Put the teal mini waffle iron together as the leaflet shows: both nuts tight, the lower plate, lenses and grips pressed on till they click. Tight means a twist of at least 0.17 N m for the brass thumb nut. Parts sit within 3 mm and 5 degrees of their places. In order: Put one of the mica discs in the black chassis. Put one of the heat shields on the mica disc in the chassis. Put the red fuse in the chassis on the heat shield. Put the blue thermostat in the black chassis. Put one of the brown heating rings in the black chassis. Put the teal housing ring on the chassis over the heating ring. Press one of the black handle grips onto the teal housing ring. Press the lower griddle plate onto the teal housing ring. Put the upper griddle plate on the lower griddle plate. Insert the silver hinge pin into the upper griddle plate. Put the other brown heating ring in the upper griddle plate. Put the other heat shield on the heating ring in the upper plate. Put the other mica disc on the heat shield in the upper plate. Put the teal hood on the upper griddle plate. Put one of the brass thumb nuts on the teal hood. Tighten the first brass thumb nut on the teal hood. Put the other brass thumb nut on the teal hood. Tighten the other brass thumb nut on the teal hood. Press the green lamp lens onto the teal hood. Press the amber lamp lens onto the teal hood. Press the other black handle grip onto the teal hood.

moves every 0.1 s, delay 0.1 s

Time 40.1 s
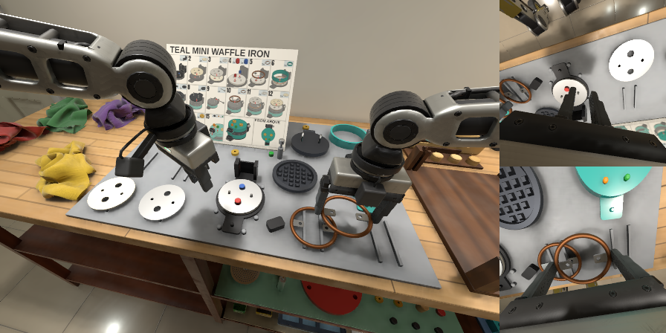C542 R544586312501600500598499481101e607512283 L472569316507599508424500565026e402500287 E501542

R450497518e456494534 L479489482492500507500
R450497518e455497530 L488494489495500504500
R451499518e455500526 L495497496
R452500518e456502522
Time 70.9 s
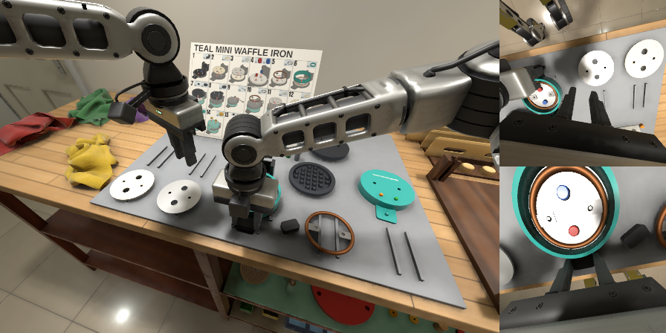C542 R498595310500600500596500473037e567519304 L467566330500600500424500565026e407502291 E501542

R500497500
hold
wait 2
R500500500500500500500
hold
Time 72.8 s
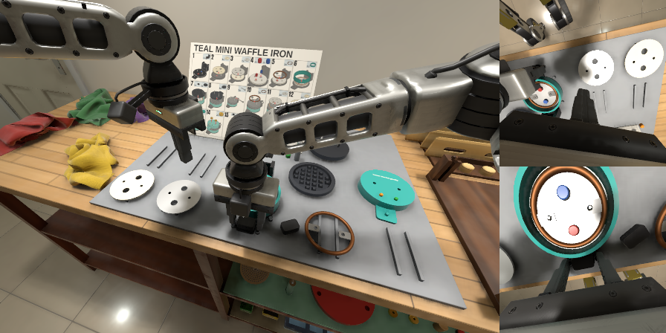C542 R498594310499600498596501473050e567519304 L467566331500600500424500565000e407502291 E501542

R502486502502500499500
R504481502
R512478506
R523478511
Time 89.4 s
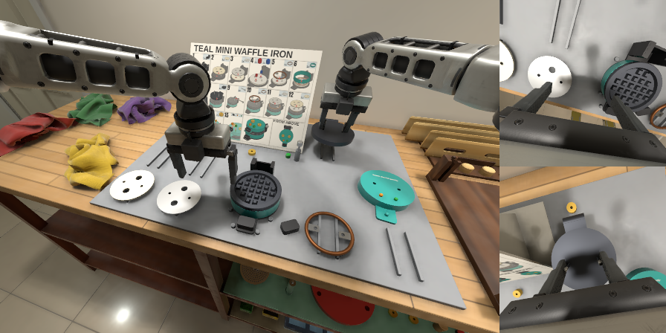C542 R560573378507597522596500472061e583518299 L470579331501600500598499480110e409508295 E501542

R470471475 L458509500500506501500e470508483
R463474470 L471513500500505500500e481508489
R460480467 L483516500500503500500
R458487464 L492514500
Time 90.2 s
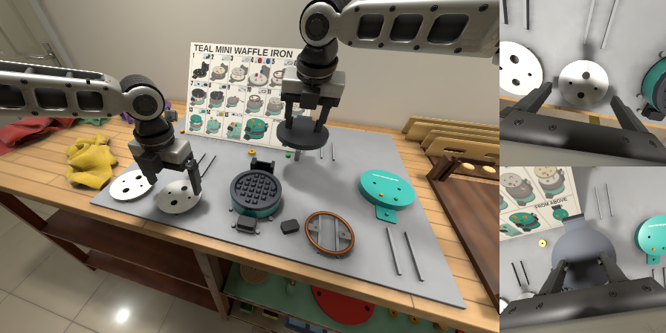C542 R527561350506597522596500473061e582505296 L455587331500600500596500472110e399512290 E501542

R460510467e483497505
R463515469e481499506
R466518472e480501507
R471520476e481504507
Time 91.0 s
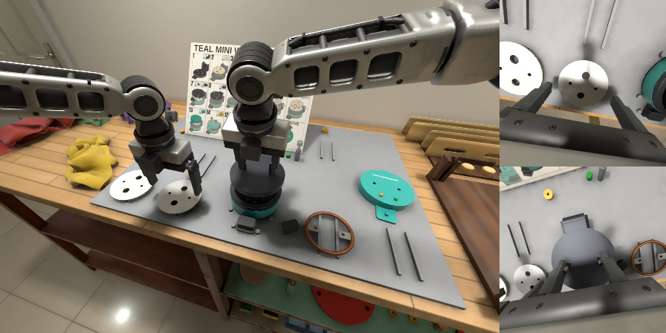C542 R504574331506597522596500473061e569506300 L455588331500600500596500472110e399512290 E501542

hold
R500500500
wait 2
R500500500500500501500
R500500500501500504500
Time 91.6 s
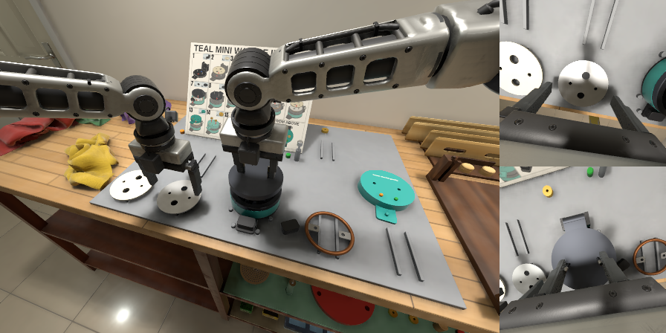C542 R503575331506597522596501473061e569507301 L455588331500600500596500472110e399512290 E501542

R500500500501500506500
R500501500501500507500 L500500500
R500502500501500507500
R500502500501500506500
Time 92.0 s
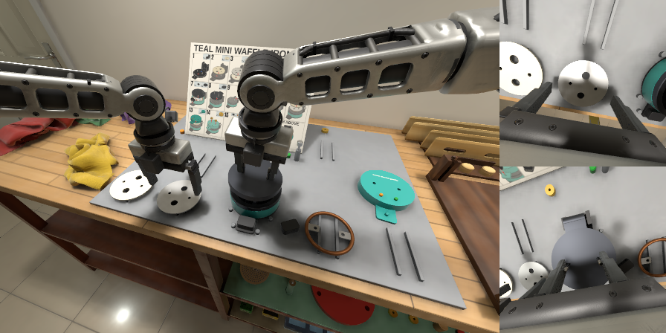C542 R503576331496597523596510473061e574509300 L455588331500600500596500472110e399512290 E501542

R500502500501500504500
R499502500
R500502500
R501502500
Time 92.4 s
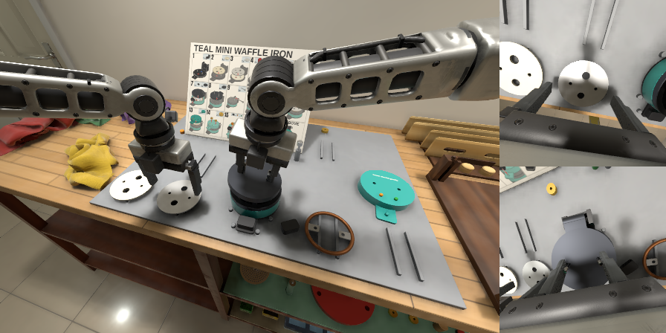C542 R503577331492597524595514473061e576510300 L455588331500600500596500473110e399512290 E501542

R502501500
R503500499
R503499499
R502500499
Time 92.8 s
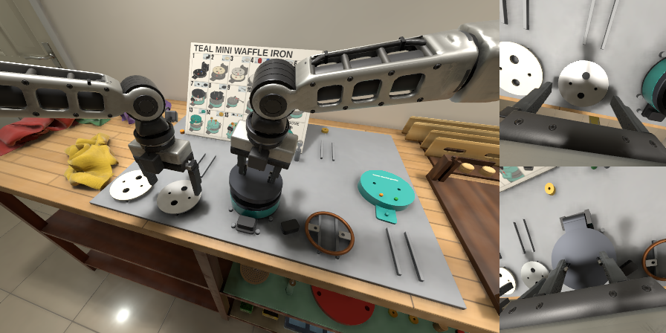C542 R504578330493597524595514473061e577510300 L455588331500600500596500473110e399512290 E501542

R501501500500499499500
R500502500499500497500
R500503500499500495500
R499503500499500495500
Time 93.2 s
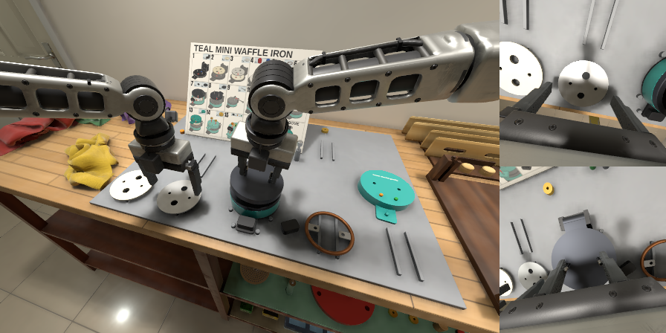C542 R504579331496597523596510473061e575510300 L455588331500600500596500472110e399512290 E501542

R499503500498500495500
R498502500498500494500
R498503500499500495500
R498503500500500497500
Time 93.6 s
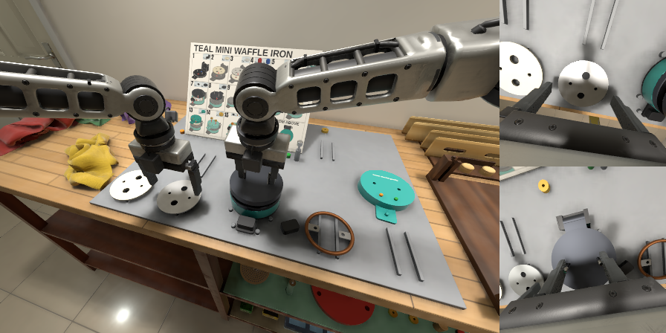C542 R504580331503598521596502473061e571510301 L455588331500600500596500472110e399512290 E501542

R499503500
R500503500
R500503500
hold
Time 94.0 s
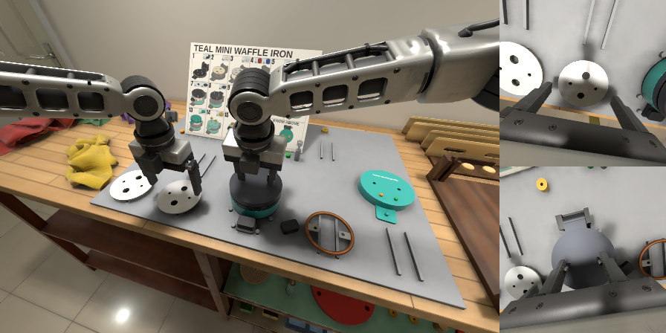C542 R504582331505598521596501473061e569511302 L455588331500600500596500472110e399512290 E501542

hold
R500500500499500500513
hold
hold
R500501500
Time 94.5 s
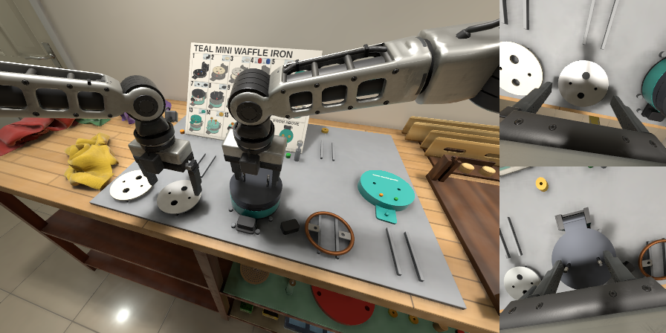C542 R504582331505598520596500473074e569511302 L455588331500600500596500472110e399512290 E501542

R500500500
R500496500e499493498
R500491499e501491497
R500484499501502501500
R501479500501504501500
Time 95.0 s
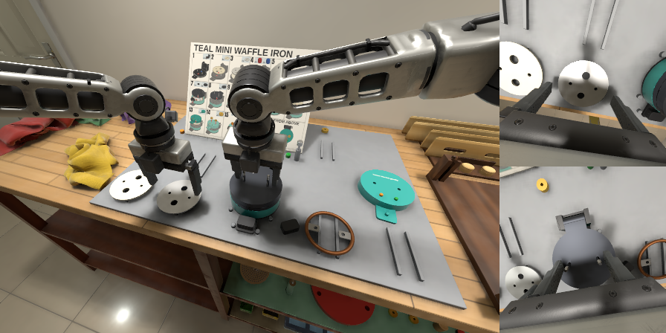C542 R504580331505598520596500473074e569509302 L455588331500600500596500472110e399512290 E501542

R504479503503510503500
R507481507505518506500
R512487512506526509500
R515492516507531512500
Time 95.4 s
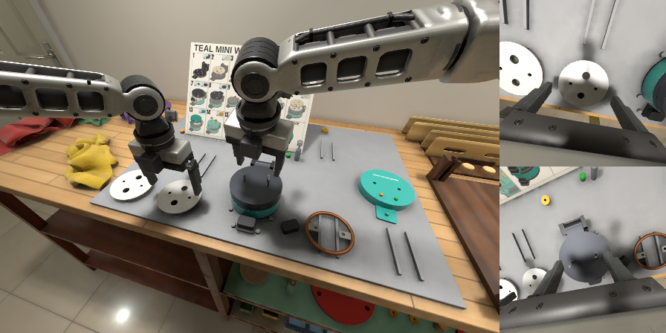C542 R506570333503597525589509455074e573505299 L455587331500600500596500472110e399512290 E501542

R516496518508534514500e519497493
R517497518508535515500e519498493
R517497518508536517500e520501493
R517498519507536518500e520504493
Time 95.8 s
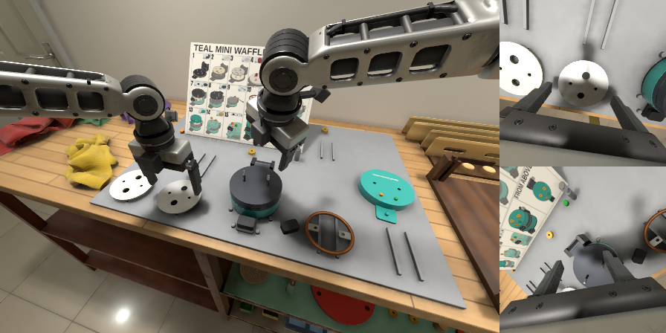C542 R513568340498593536551532420074e582505296 L455588331500600500596500472110e399512290 E501542

R517499519506535519500e519507494
R517499519506534520500e519508494
R517500518506533521500e520509493
R517501518505533522500e519511493
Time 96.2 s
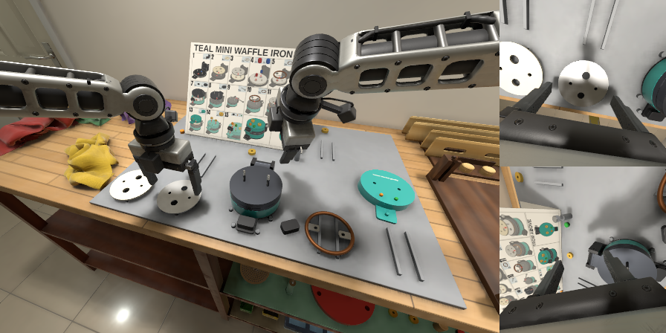C542 R520568348493588547494547412074e590508293 L455588331500600500596500472110e399512290 E501542

R517500518504533523500e519513493
R517500518504532524500e518514493
R517502518504531525500e517515493
R517503518504530526500e517516492
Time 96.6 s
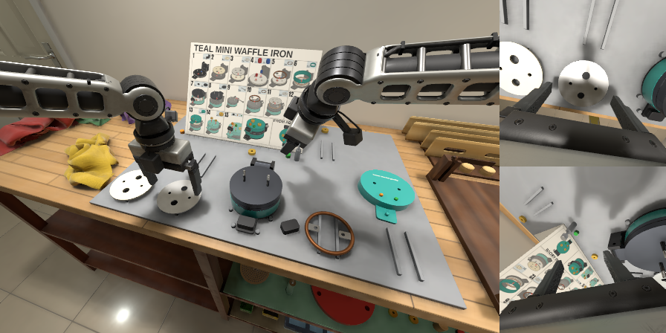C542 R528568356488581557440540431074e598514290 L455588331500600500596500472110e399512290 E501542

R517503518503529526500
R516505517502526525500
R513507515502521521500
R509507512502516517500
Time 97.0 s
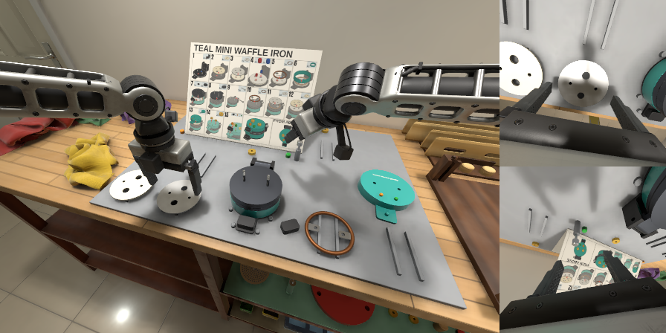C542 R535570364484574566408512464074e603522288 L455588331500600500596500472110e399512290 E501542

R505506508501510510500
R502506505500504505500
R500504502500501502500
hold
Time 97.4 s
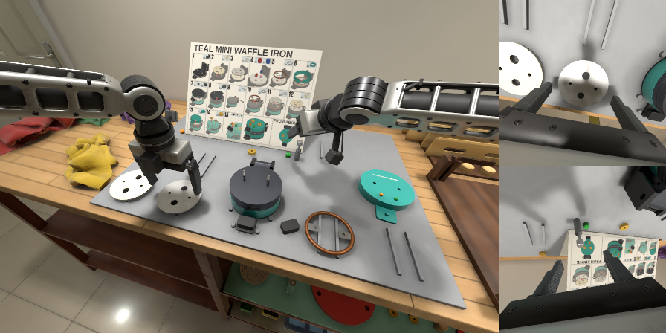C542 R537573367483571569403500476074e604525287 L455588331500600500596500472110e399512290 E501542

hold
R500502501500500499460
R500506502
R499511503
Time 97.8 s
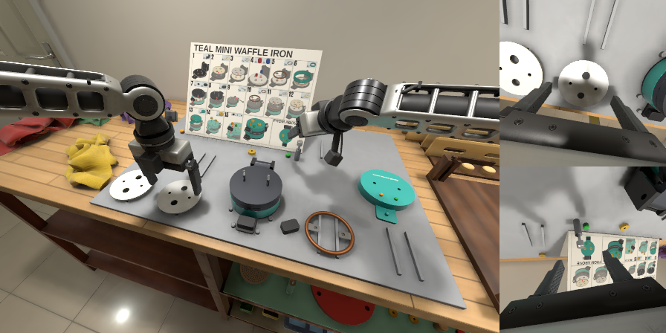C542 R537573367483571569403500476042e604525288 L455587331500600500596500473110e399512290 E501542

R499515503
R498515504
R499512504
R499508503
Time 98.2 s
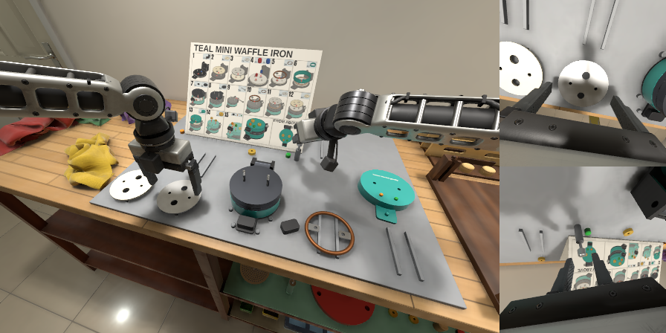C542 R536579369483571569403500476034e603528289 L455587331500600500596500472110e399512290 E501542

R500505501e497497502
Re500497500
hold
R500500500
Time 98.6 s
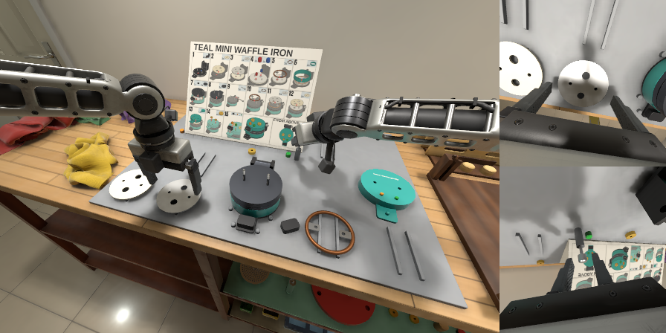C542 R536581369483571569403500476034e602528289 L455587331500600500596500472110e399512290 E501542

hold
R500500501500500500474
hold
hold
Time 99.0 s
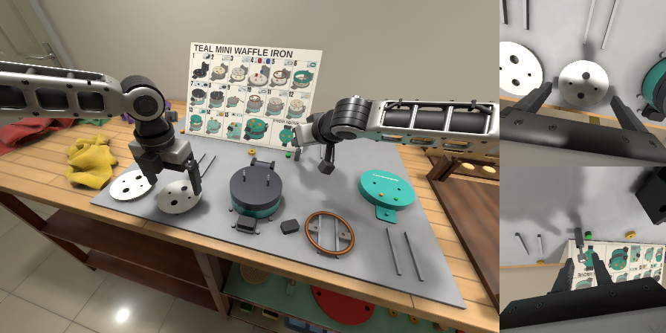C542 R536581369483571569403500476015e602528289 L455588331500600500596500473110e399512290 E501542

hold
R500499500
R500496500
R500491500
R500485499
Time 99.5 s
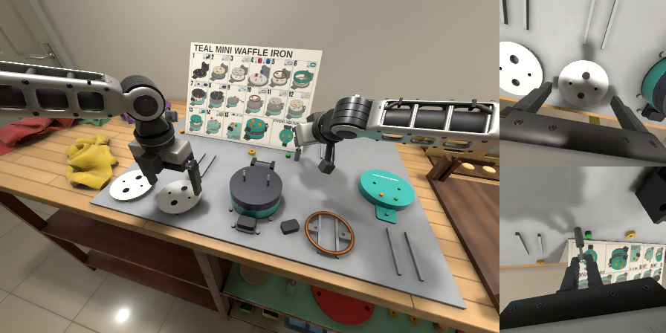C542 R536580369483571569403500476015e602527289 L455588331500600500596500472110e399512290 E501542

R500479499
R500473500
R500470500
R500473499498502503500
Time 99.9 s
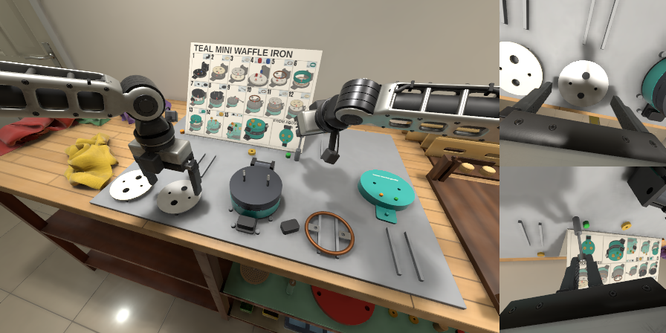C542 R536570369483571569403500476015e603523288 L455588331500600500596500472110e399512290 E501542

R500479496495505508500
R500488493492509514500e503493496
R500497491488513520500e505498495
R500505488484518525500e508507494
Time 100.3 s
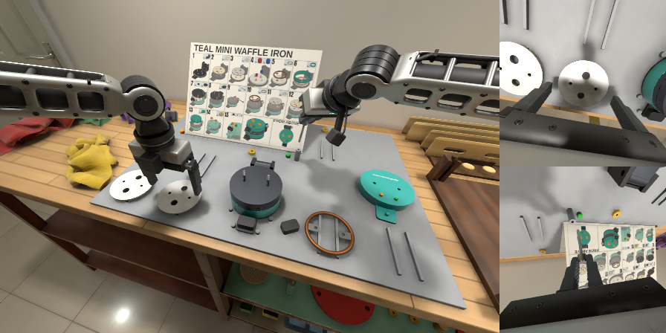C542 R536563367479574564402484486015e605520287 L455587331500600500596500472110e399512290 E501542

R501511485481521527500
R501514484479522527500
R500515485477522527500
R500515485476523526500
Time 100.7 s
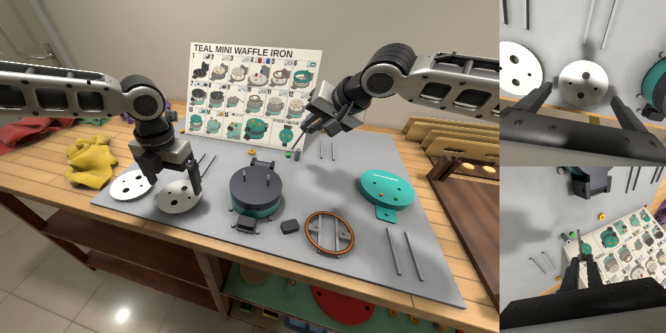C542 R536566362468579552415452520015e607525284 L455587331500600500596500472110e399512290 E501542

R501515484475523524500
R501514484474523522500e507509494
R501514484473523521500e506508494
R500514484472523520500e505507495
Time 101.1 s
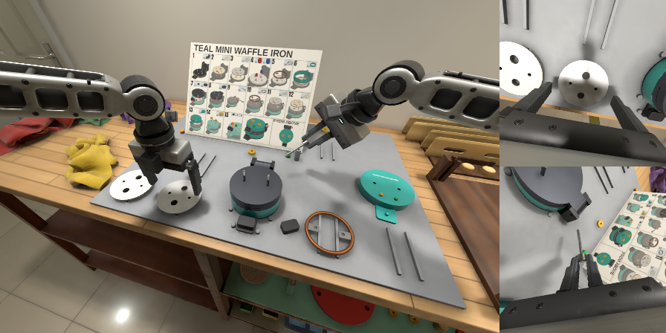C542 R537573355453581536450443565015e610530282 L455588331500600500596500472110e399513290 E501542

R500515484470522519500
R501514485470522517500
R501515484469522516500
R500515485469521514500
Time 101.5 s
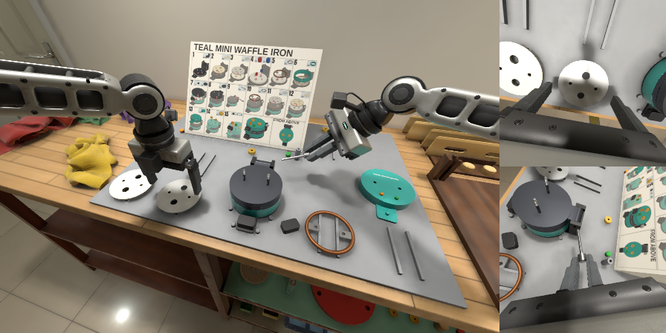C542 R537579347438577517496476597015e613534279 L455587331500600500596500472110e399512290 E501542

R499514487470518512500
R496511489475514509500
R495508493481511506500
R495504496488507503500
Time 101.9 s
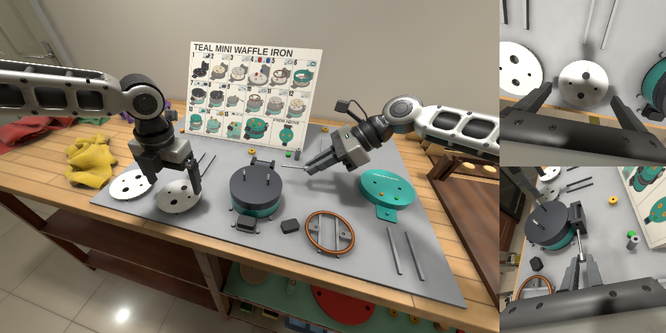C542 R536584342429570504520514597015e612538279 L455587331500600500596500472110e399512290 E501542

R495502499494503502500
R496501500
hold
hold
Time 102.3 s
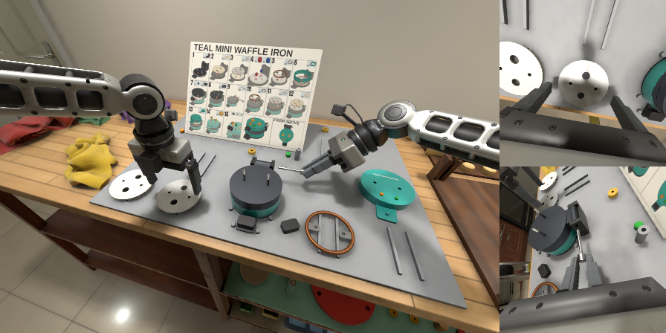C542 R534586341427568501526527593015e612539280 L455587331500600500596500473110e399512290 E501542

hold
R500499501
R498499501
R496499501501500501500
R495500502
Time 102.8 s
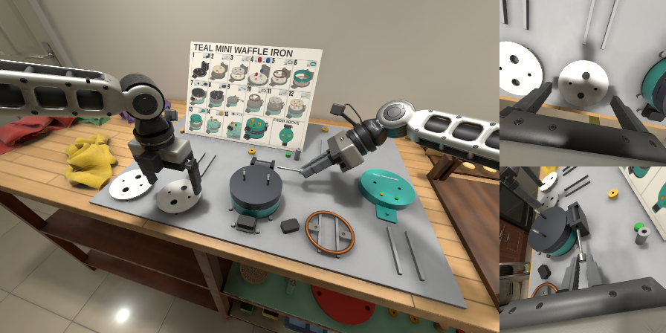C542 R533585342427568501526526593015e611539280 L455587331500600500596500472110e399512290 E501542

R494500502
R494500502
R495500501
R495500501e497495504
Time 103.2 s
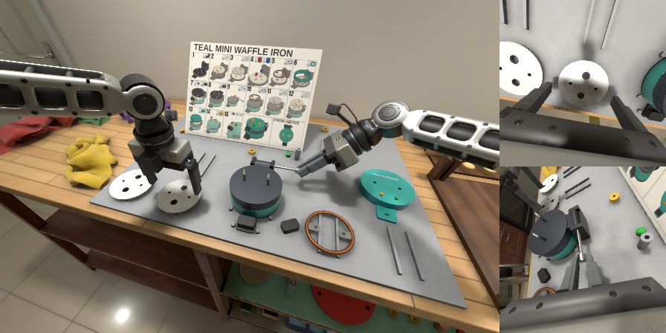C542 R531586342426568501525526593015e610539281 L455587331500600500596500472110e399512290 E501542

R494500502e496495505
R494499502e496501504
R495500502e497502503
R495500501
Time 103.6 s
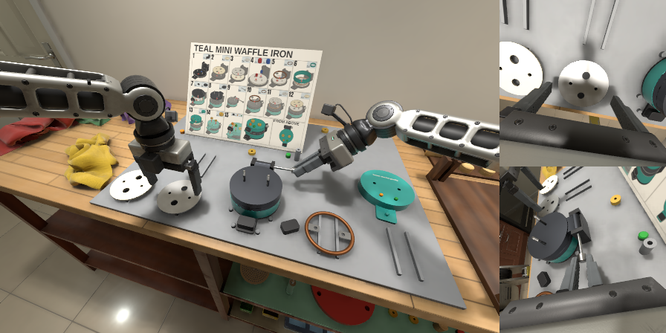C542 R528586343426568501525526593015e609539283 L455588331500600500596500472110e399512290 E501542

R494500501
R494500501
R495500502
R495500502
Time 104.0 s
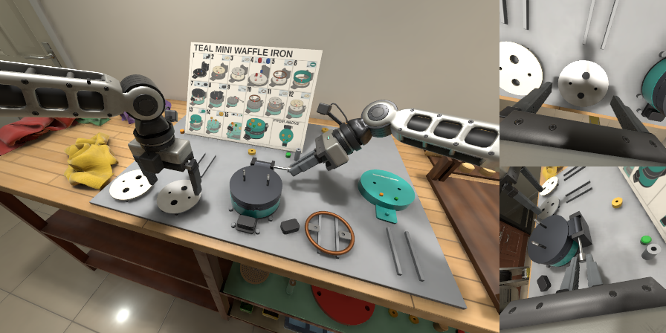C542 R526586344426568501525526593015e607539284 L455587331500600500596500472110e399512290 E501542

R494500502
R494500502
R495500501
R495500501
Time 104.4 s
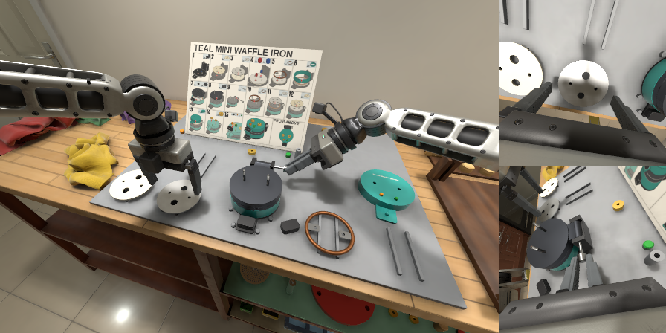C542 R524586344426568501525526593015e606539286 L455587331500600500596500472110e399512290 E501542

R495500501
R495500502
R494500502
R494500502
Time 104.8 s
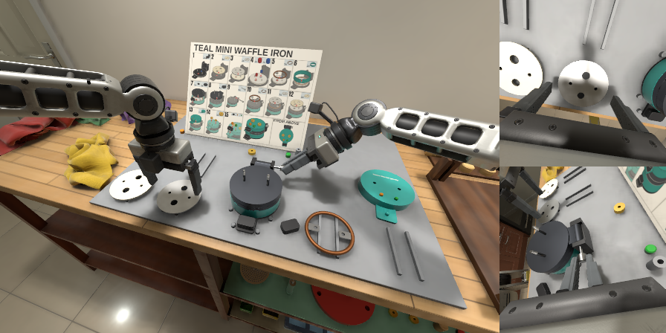C542 R522586345426568501525526593015e605539286 L455587331500600500596500472110e399512290 E501542

R495500501
R495500501
R494500501
R495499502
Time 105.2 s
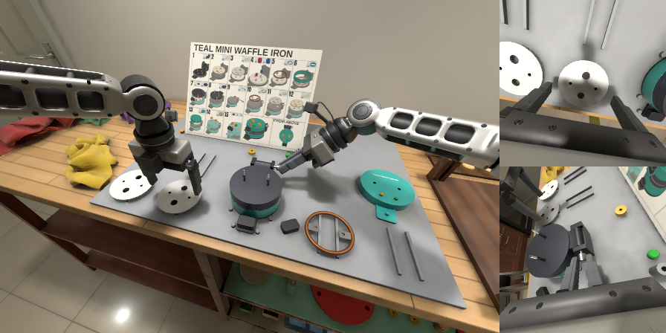C542 R519586346426568501525526593015e603539288 L455587331500600500596500472110e399512290 E501542

R497499501
hold
hold
R500500500500500500516
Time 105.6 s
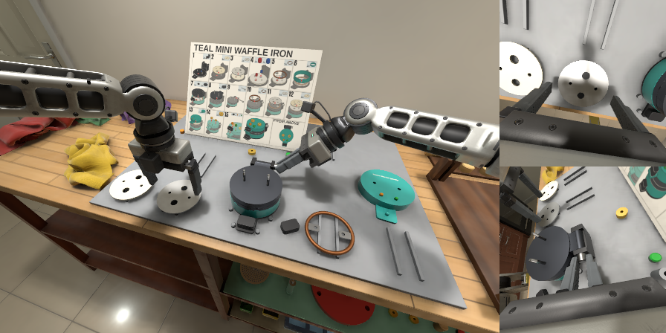C542 R518586346426568501525526593015e602539289 L455587331500600500596500472110e399512290 E501542

hold
hold
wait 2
R501497500
R503493499
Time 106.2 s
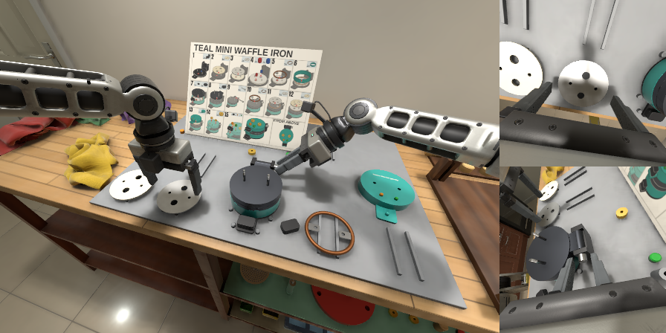C542 R518586346426568501525526593031e602539289 L455587331500600500596500472110e399512290 E501542

R506489496502497498500
R509488491505494494500
R512489484509490490500
R515492477512486486500
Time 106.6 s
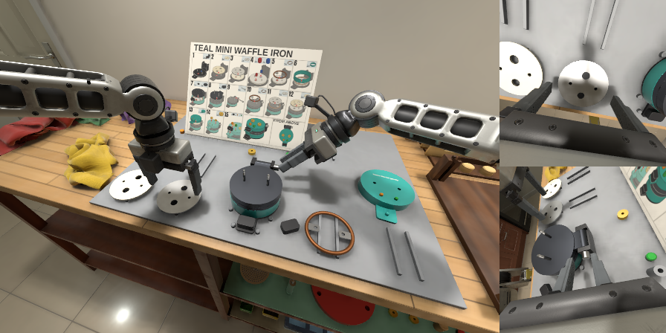C542 R521581343430572501521519596031e605535286 L455587331500600500596500472110e399512290 E501542

R517495471514482483500
R518499468514479481500e510481490
R518502467513476480500e506481493
R518504466512475480500e504483494
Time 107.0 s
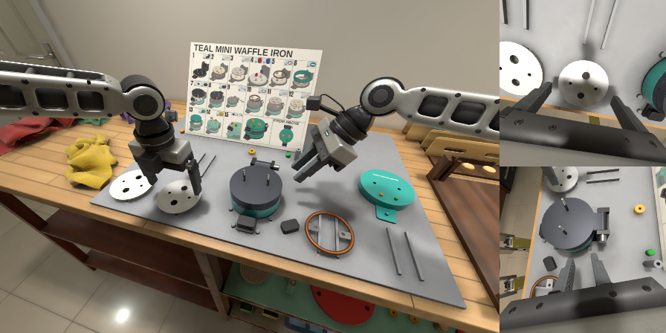C542 R528580331451587501495496600031e610527282 L455588331500600500596500472110e399512290 E501542

R518505466510474480500
R518505467508474480500
R518507468505475481500
R517508470503476482500
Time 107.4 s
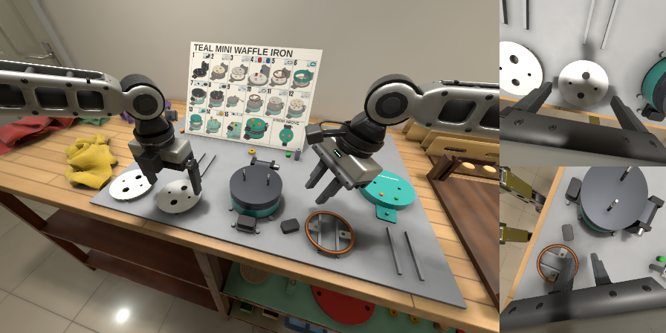C542 R535581318475597501460489591031e611523281 L455587331500600500596500472110e399512290 E501542

R513509476502480485500
R509509482501485489500
R506508489500491494500
R503506495499496497500
